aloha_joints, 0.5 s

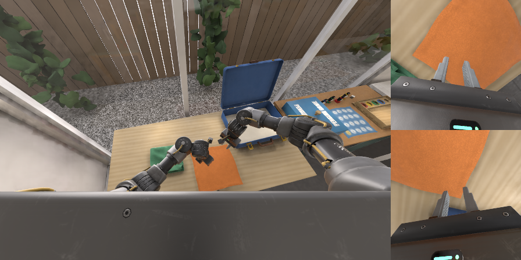R joints 54 27 -86 77 -65 -24 -2, 481 -195 74, 0 10 -100, 71 70 6, 32. L joints 16 -6 -40 81 -60 -80 56, 385 -60 78, 11 -17 -98, -71 -70 4, 32. Torso joints 938. Base. Head 0 58. Camera 119 -1 840, 53 0 -85, 0 -100 0
[0.275, -0.102, -0.695, 1.406, -1.049, -1.393, 0.975, 0.29, 0.944, 0.468, -1.505, 1.349, -1.130, -0.411, -0.042, 0.29, 0.938, 0.000, 0.000, 0.000, -0.001, 1.013]

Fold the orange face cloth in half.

[0.361, -0.140, -0.534, 1.236, -1.289, -1.448, 0.749, 0.29, 0.919, 0.442, -1.454, 1.301, -1.180, -0.477, 0.237, 0.29, 0.939, 0.000, 0.000, 0.000, -0.002, 1.012]
